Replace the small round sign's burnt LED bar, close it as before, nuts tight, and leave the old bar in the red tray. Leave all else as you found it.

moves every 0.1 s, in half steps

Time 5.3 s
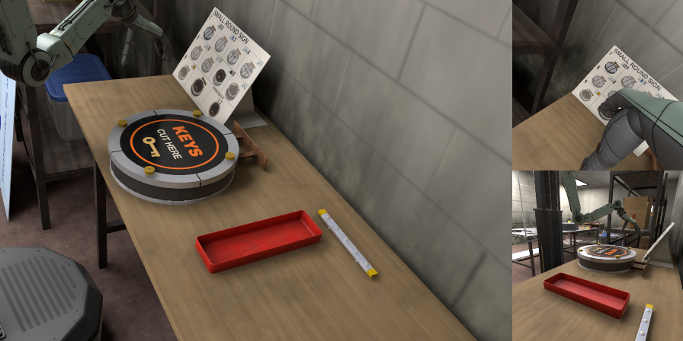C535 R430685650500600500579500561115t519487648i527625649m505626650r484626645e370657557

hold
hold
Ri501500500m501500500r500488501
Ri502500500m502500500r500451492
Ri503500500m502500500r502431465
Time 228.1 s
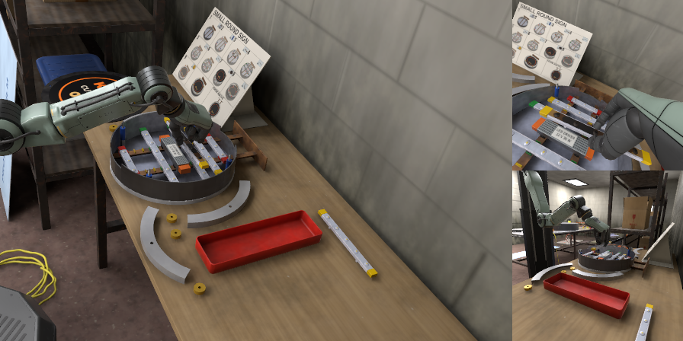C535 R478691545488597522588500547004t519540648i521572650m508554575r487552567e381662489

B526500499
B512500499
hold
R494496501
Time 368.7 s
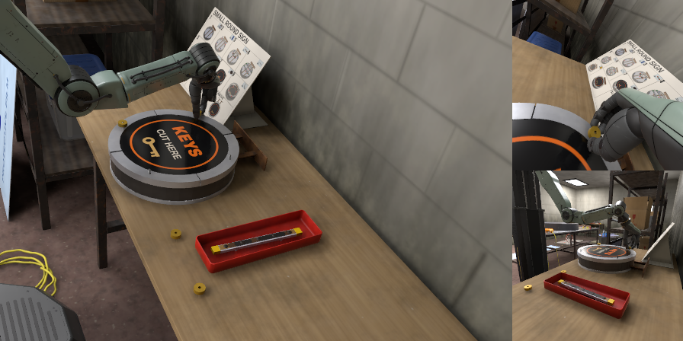C535 R480699599500600500512500599017t519538648i530575650m508573649r487552567e410653523

R500502500500568500500
R499502502500566500500
R499500502500564500500
R499500502498564499500
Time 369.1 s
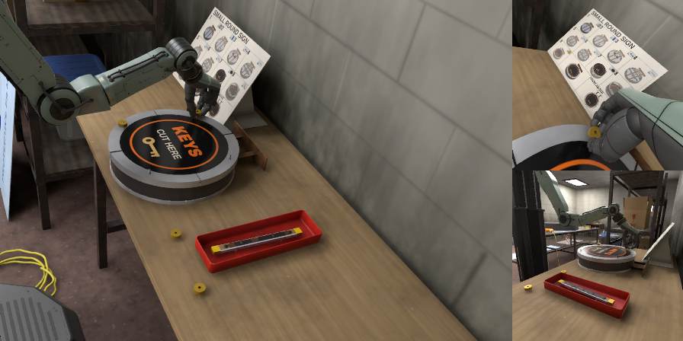C535 R480699599499600500563500577017t519537648i530575650m508573649r487552567e399659521

R499502502498564499500
R499500502501554498500
R499500502501530498500
hold
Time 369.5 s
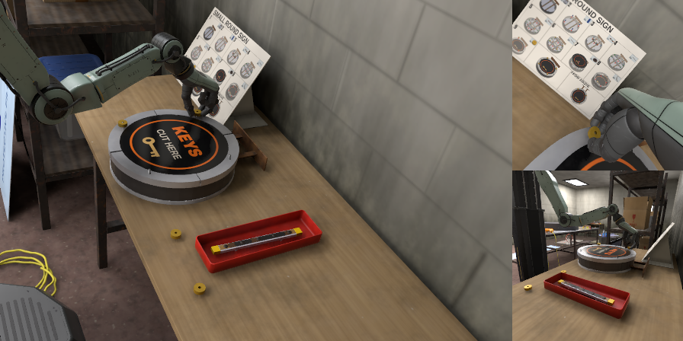C535 R480699599501600501585499553017t519537648i530575650m508573649r487552567e394660522

hold
Rt501510498m500496499
R502500501499500502500t500504499i500498499m500498499
Rt500500499i500501500m500500499
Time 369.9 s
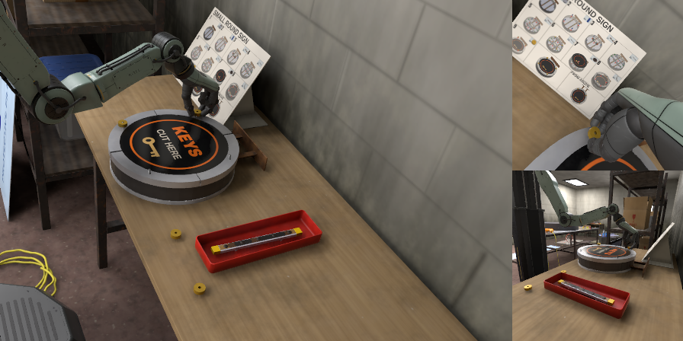C535 R480699599500600500585500553019t519536648i531575649m508573649r487552567e394660523

R500502500t500500499m500501500
Rt501500500i500501500m500501500
Rt500500501i500501500m500501500
Rt500499500i500502500m500502500
Rt500495500i500505500m500507500r500499502
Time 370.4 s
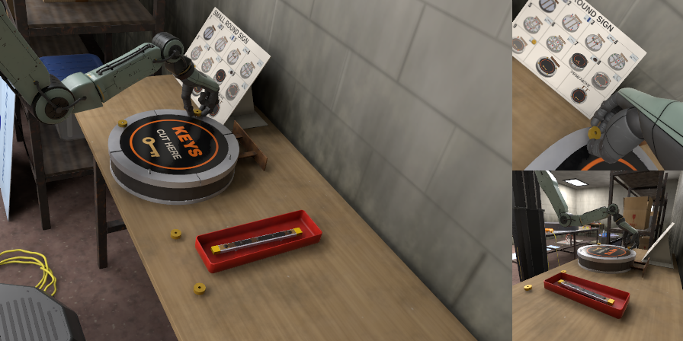C535 R480699599500600500585500553023t519534648i531578649m508575649r487552568e394660523

Rm500507500r500498506
Rt501497500r500497508
Rr500498508
Ri500501500r500499506
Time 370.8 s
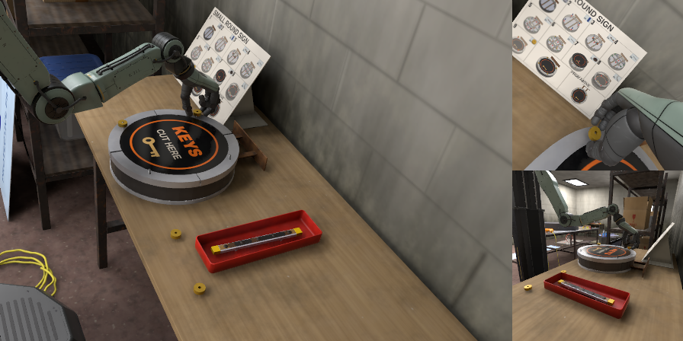C535 R480699599500600500584500553032t519531648i531581649m508582649r487548577e394660523

hold
R503500517
R509502540497500501500
R521502548
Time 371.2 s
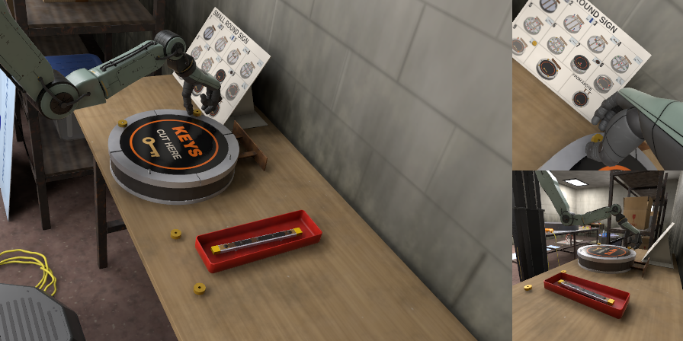C535 R481699603500600500584501554034t520529648i531582649m508582649r487548579e396658526

R534500540
R544500517t499505500
R547500491t498505500
R543500464
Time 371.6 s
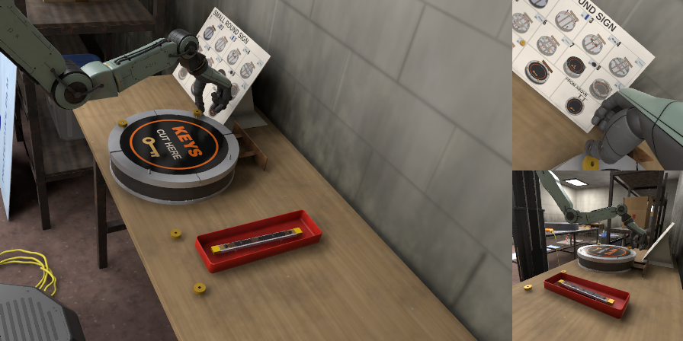C535 R489699608499600499584501554031t522531649i531582650m508582649r487548579e403653531

R538500444t497501500
R505500453t499499500
R465500474
R447500496t500498500
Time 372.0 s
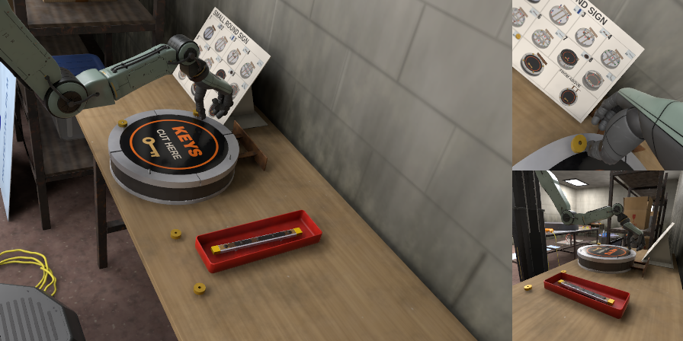C535 R488699599500600499584501554032t519531649i531582650m508582649r487548579e401656526

R447500510
R461500526
R477500542t506500500
R502500547t508503500
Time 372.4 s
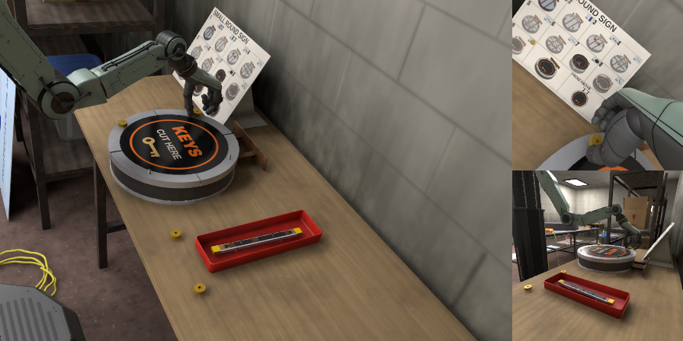C535 R481699604500600499584501554039t517523649i531582650m508582649r487548579e397658526

R527500542t507507499
R544498520t503509499
R548498494t500507499
R542500466t498502500
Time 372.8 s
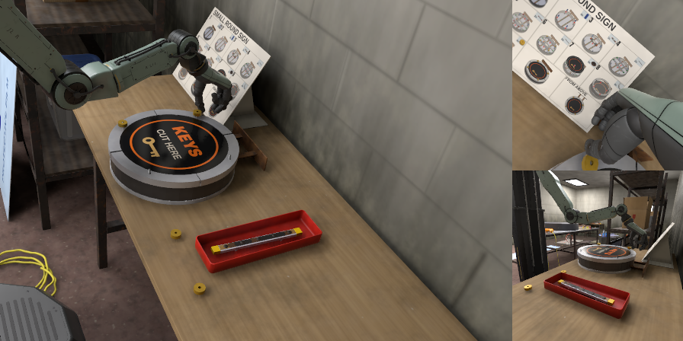C535 R490699607499600499584501554030t523533648i531582650m508582649r487548579e403653531

R537498448t497499500
R504500455t497498500
R465500477t498498500
R446500498
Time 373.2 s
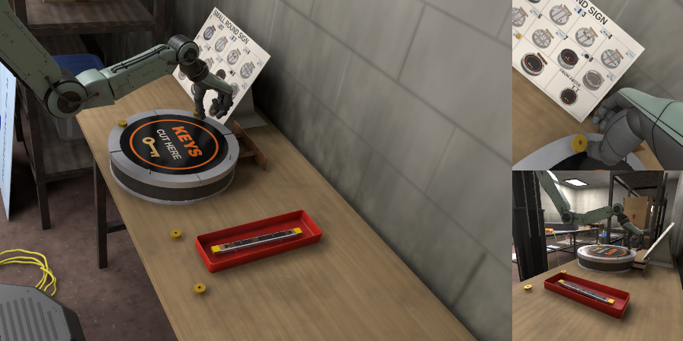C535 R490699599500600500584501554032t520531648i531582650m508582649r487548579e401656526

R447498510
R460500526
R477502542t506500501
R504500548t507503501
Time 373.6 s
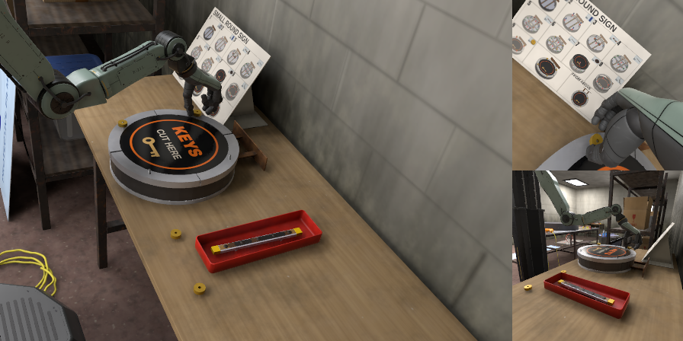C535 R481699604500600499584501554039t518524649i531582650m508582649r487548579e396658526

R529500543t506506500
R544498520t503508499
R549498492t500507499
R544498467t498502499
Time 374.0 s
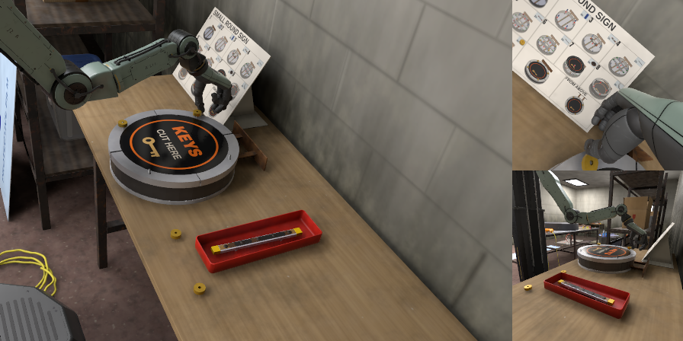C535 R489700608499600499584501554031t523532649i531582650m508582649r487548579e403653531

R537498448t497500500
R504500455t497498500
R465500477t498498500
R440500496
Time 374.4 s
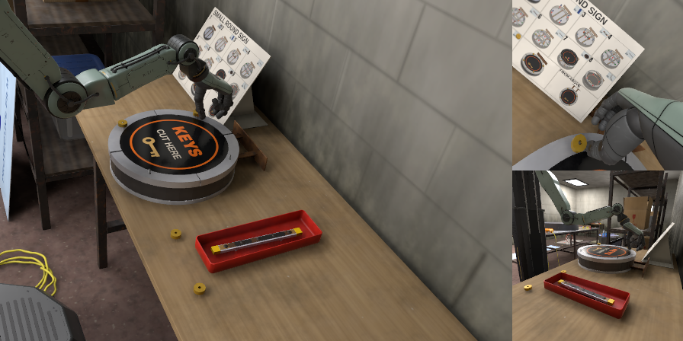C535 R490699599500600500584501554032t520531649i531582650m508582649r487548579e401656526

R433498503
R449498507
R478500504t504500500
Rt501500500
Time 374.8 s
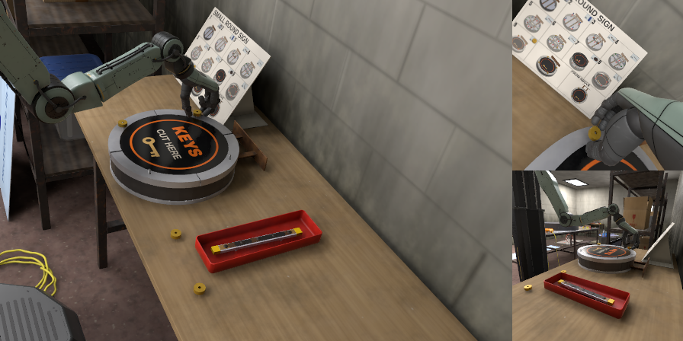C535 R480699599500600499585500553033t520530648i531582649m508582649r487548579e394660523

hold
R502500501
R503500517
R509500540502500501500
